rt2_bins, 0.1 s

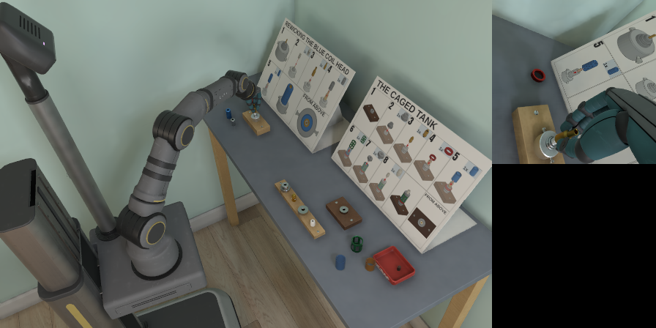R 512 406 896, 2 1 -100, 74 67 2, 5, tips 13 29 105, 20 48 105, 6 45 106. Base. Camera 192 -771 1852, 15 69 -71, 94 -32 -10

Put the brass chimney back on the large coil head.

0 128 128 125 128 128 128 255 128 128 128 128 128 128 128 128 128 128 128 128
